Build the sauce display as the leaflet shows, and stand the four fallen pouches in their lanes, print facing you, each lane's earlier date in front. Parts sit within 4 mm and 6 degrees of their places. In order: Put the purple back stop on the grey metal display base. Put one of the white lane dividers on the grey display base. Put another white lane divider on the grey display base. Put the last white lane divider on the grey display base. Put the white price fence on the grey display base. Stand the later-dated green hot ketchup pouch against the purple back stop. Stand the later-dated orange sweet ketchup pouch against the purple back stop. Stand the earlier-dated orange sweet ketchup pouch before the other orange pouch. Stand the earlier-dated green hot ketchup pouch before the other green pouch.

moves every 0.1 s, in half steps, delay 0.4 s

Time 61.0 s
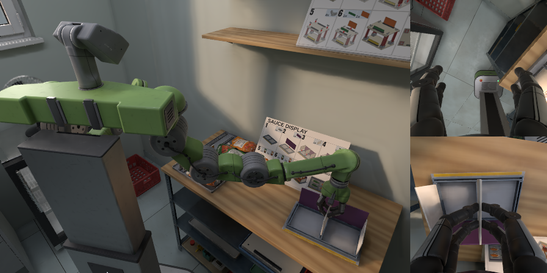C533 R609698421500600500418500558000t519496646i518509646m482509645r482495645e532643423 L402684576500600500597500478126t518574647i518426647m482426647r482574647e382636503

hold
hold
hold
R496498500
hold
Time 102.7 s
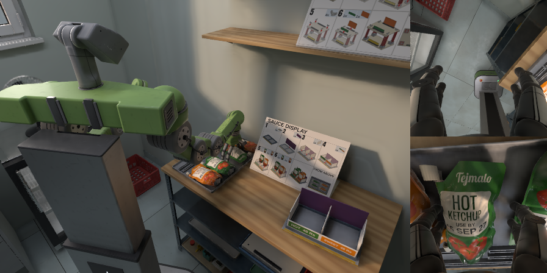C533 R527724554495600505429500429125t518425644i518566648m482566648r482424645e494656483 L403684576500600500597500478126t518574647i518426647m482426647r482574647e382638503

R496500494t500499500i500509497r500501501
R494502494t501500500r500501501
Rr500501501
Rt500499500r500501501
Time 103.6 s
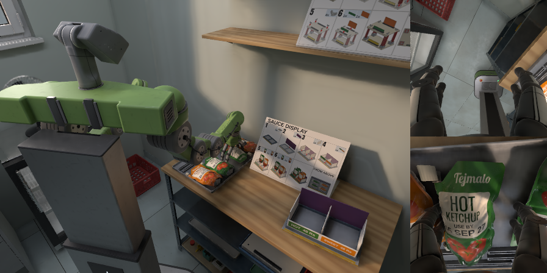C533 R527725554495600505429500429126t519429646i518571646m482570647r482428646e493657482 L403684576500600500597500478126t518574647i518426647m482426647r482574647e382638503

R494504494i500505498
hold
Rt500499499i500504498
Rt500500499m500507497
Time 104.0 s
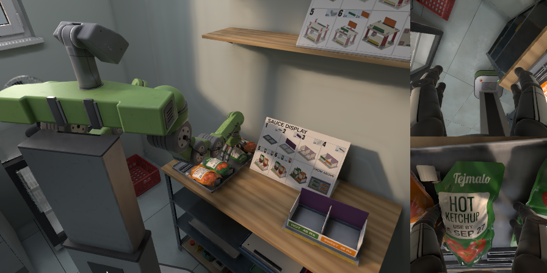C533 R527725554495600505429500429126t519429647i518571646m482570647r482429646e493657482 L403684576500600500597500478126t518574647i518426647m482426647r482574647e382638503

hold
Rr500502501
Rt500504500i500497499m500499499r500505500
R494500494t500509500i500490500m500491500r500511500
Rt500512500i500487500m500488500r500513500
R498498498t500510500i500487500m500488500r500513500
Rt500507500i500487500m500488500r500514500
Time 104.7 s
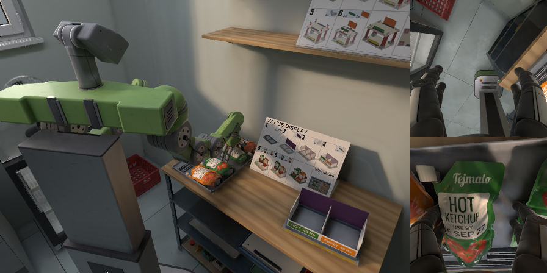C533 R527725554495600505429501429123t518430646i518570646m482570646r482430646e493657482 L403684576500600500597500478126t518574647i518426647m482426647r482574647e382638503

R498496500t500506500i500487500m500487500r500514501
R498494498t500506500i500486500m500487500r500515501
R498492498t500507500i500487500m500487500r500514501
R496490498t500508500i500487500m500488500r500513500
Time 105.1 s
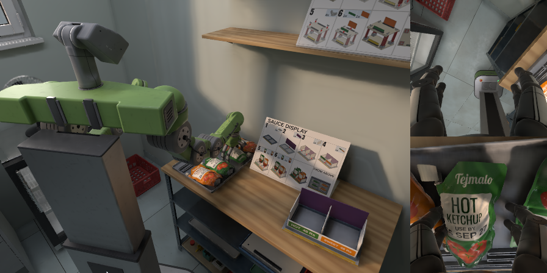C533 R527725554495600505429500429097t518442646i518555646m482556646r482441646e493657482 L402684576500600500597500478126t518574647i518426647m482426647r482574647e382638503

R496490498t500509500i500488500m500488500r500499500
R498490498t500510500i500489500m500488500r500498500
Rt500511501i500495500
Rt500502500i500495499m500495499r500508500
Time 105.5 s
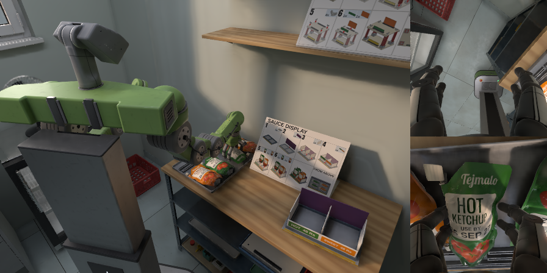C533 R527725554495600505429500429077t518449646i518542646m482543646r482451647e493657482 L403684576500600500597500478126t518574647i518426647m482426647r482574647e382638503

R498494498t500508500i500486498m500486498r500519500
R498494498t500513499i500477495m500478495r500527498
Rt500516499i500477495m500476495r500525498
Rt500516498i500478495m500477494r500522497
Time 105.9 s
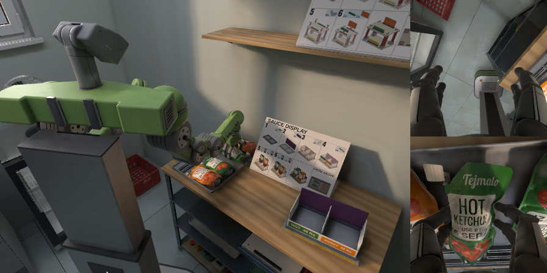C533 R527724554495600505429500429065t518456647i518537647m482538647r482448646e493657482 L402684576500600500597500478126t518574647i518426647m482426647r482574647e382638503

Rt500515498i500479495m500479495r500521496
Rt500515497i500480494m500480494r500520495
Ri500481495m500481495r500519496
Rt501510498i500484496m500483496r500516497
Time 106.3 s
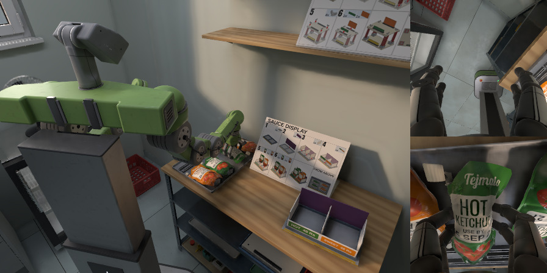C533 R527724554495600505429500429047t518463646i518526645m482527646r482464646e493657482 L402684576500600500598500478126t518574647i518426647m482426647r482574647e382638503

Rt501507499i500488497m500487497r500512498
Rt500506500i500490498m500489498r500510499
R498490498t500504500i500493498m500492498r500508499
R498478498t500503500i500494499m500493499r500506499
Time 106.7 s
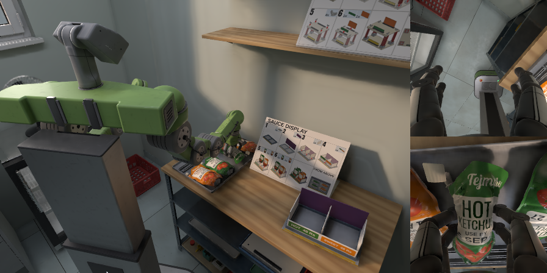C533 R527724554495600505429500429031t518471645i518519645m482521645r482470645e493657482 L402684576500600500598500478126t518574647i518426647m482426647r482574647e382638503

R500462498t500502500i500495499m500494499r500505499
R500444496i500494498m500494498r500505499
R498438496498498494500t500502500i500494498m500493498r500505499
R496438496497492484500m500493498
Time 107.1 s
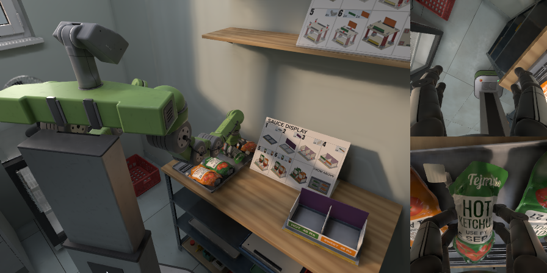C533 R527723554495600505429500429035t518470646i518521647m482523647r482468647e493656482 L402684576500600500598500478126t518574647i518426647m482426647r482574647e382638503

R496450496493484474500i500493498r500506499
R496464498492480466500t501505499i500490497m500490497r500508499
R494474498492478462500t501506499i500488497m500488497r500510499
R494476498492476460500t501507499i500487497m500487497r500512499
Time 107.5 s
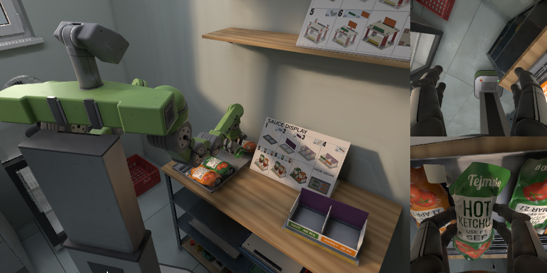C533 R527712554498600504430502429043t518467647i518526648m482527648r482464647e493655482 L403684576500600500597500478126t518574647i518426647m482426647r482574647e382638503

R496476496492476460500t500507499i500486496r500512498
R496478496492478462500i500488497
R496478496490478461500t500505499i500490497m500490497r500508498
R496478496490476459500t500503500i500492498m500491498r500506499
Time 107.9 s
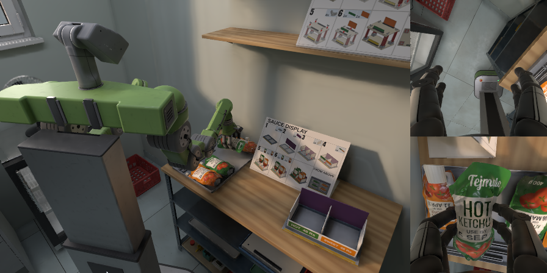C533 R528706553523597501443514419043t518467647i518526648m482527648r482464647e486656481 L402684576500600500598500478126t518574647i518426647m482426647r482574647e382638503

R496480494492476460500m500492498
R498480494492478460500i500493498r500506500
R498478494492478460500t501503499m500492498r500506499
R498480494492478460500i500493498m500492498r500506499
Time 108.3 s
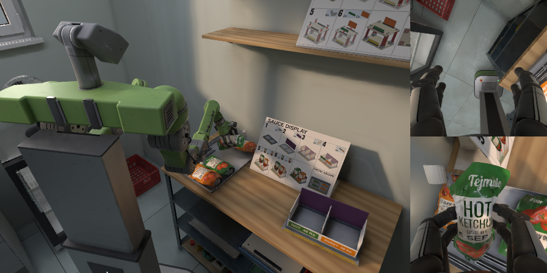C533 R528701553549587501463522410041t518468646i518525648m482526648r482465647e478660479 L402684576500600500597500478126t518574647i518426647m482426647r482574647e382638503

R498480494492478460500i500491498r500507499
R500480494492478462500t500507499i500487496m500487496r500511498
R500482492492476462500t500510498i500483495m500483495r500515497
R500482492492476460500t500510498i500482495m500482495r500516497
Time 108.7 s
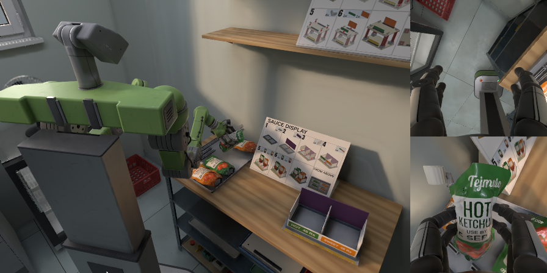C533 R529697552572569507486524404044t518466647i518527648m482528648r482463647e471665473 L402684576500600500597500478126t518574647i518426647m482426647r482574647e382638503

R500482492492478460500i500485496m500485496r500514498
R502480492494478460500t500505500i500489497m500489497r500510499
R504482492494478462500t500503500i500492498m500491498r500507499
R504486492494480466500t501502500i500493498m500493498r500506499
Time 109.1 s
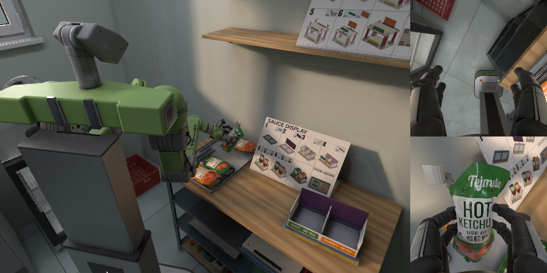C533 R529693551586548516509518402039t518469646i518524647m482525647r482466646e467671466 L402684576500600500597500478126t518574647i518426647m482426647r482574647e382638503

R504494492495482472500t501502500i500494498m500493498r500506499
R502510492495486476500i500494498m500493498r500506500
R500524494497490484500t500503500m500493498r500506500
R500524496498496492500i500492498m500491498r500507499
